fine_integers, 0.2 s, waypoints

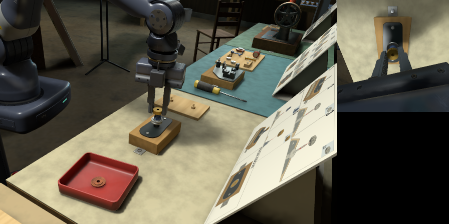R 564 -100 88, 0 0 -100, 100 3 0, 24. Camera 702 -700 424, -16 86 -49, 97 23 9
56420,-10017,8846,21814,22521,4,2380

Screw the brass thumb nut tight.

56473,-9994,8781,29725,9915,163,0
